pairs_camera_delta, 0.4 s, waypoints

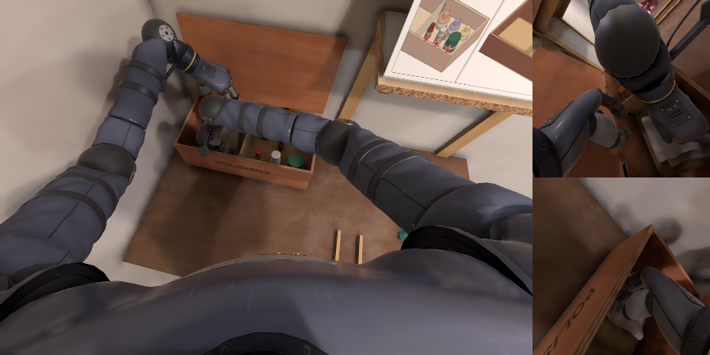R -159 -102 751, 35 31 89, -92 -9 39, 4, tips 15 37 124, 24 56 126, 6 56 126, -10 40 66, -21 39 60. L -133 -228 667, 3 27 96, -98 -18 8, 23, tips 15 -28 124, 23 -65 126, 6 -66 125, -10 -41 66, -21 -39 59. Base. Head -6 66. Camera 691, 0 -41 -91

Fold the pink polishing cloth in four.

R: position x=+43 y=+10 z=-2 rotation rx=-0.2 ry=+0.9 rz=-0.3 thumb thumb_x=+0 thumb_y=+0 thumb_z=+0 index index_x=-1 index_y=+0 index_z=+0 middle middle_x=+0 middle_y=+1 middle_z=+0 ring ring_x=+0 ring_y=+0 ring_z=+0 little little_x=+0 little_y=+0 little_z=+0 | L: position x=+0 y=+0 z=+0 grip=+1 thumb thumb_x=+0 thumb_y=+1 thumb_z=+0 index index_x=+0 index_y=+0 index_z=+0 middle middle_x=+0 middle_y=+0 middle_z=+0 ring ring_x=+0 ring_y=+0 ring_z=+0 little little_x=+0 little_y=+0 little_z=-1 | base forward=+0 left=+0 turn_left=+0.0
